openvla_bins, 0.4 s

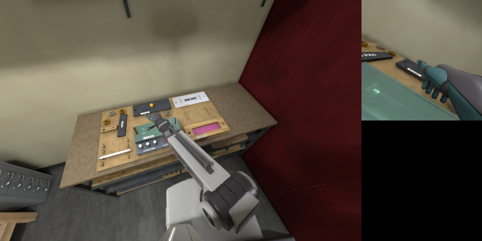R -226 6 967, -34 35 87, -30 -92 25, 0, tips 64 96 80, 21 52 94, 5 52 98, -12 48 93, -28 46 82. Base. Camera 1658, 0 -60 -80

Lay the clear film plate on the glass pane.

128 110 107 128 128 128 0 128 128 128 128 128 128 128 128 128 128 128 128 128 128 128 128 128 128
